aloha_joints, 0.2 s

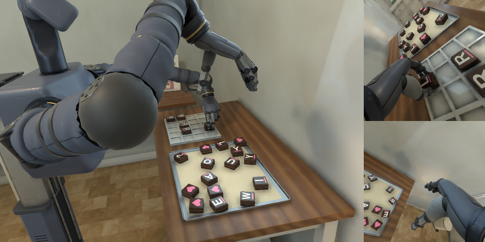R joints 115 42 -76 111 -96 98 -113, 489 -141 407, 0 0 -100, 100 0 0, 96, tips 15 -12 123, 21 106 124, 4 106 125, -13 107 122, -28 104 102. L joints 77 63 -97 60 133 -74 -101, 517 446 35, 0 0 -100, -8 100 0, 37, tips 15 -21 124, 24 -73 125, 6 -73 125, -10 -41 60, -21 -41 55. Torso joints 720. Camera 374 -742 601, 1 91 -41, 99 -5 -10
[1.342, 1.104, -1.693, 1.045, 2.318, -1.294, -1.762, 0.39, 0.015, -0.021, 0.124, 0.024, -0.073, 0.125, 0.006, -0.073, 0.125, -0.010, -0.041, 0.060, -0.021, -0.041, 0.055, 2.014, 0.734, -1.331, 1.933, -1.676, 1.719, -1.968, 1.00, 0.015, -0.012, 0.123, 0.021, 0.106, 0.124, 0.004, 0.106, 0.125, -0.013, 0.107, 0.122, -0.028, 0.104, 0.102, 0.720]

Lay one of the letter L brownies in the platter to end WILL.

[1.329, 1.098, -1.690, 1.036, 2.320, -1.287, -1.772, 0.40, 0.015, -0.020, 0.124, 0.024, -0.074, 0.125, 0.006, -0.074, 0.125, -0.010, -0.041, 0.061, -0.021, -0.041, 0.055, 2.014, 0.735, -1.331, 1.934, -1.676, 1.719, -1.968, 1.00, 0.015, -0.012, 0.123, 0.021, 0.106, 0.124, 0.004, 0.106, 0.125, -0.013, 0.107, 0.122, -0.028, 0.104, 0.102, 0.720]
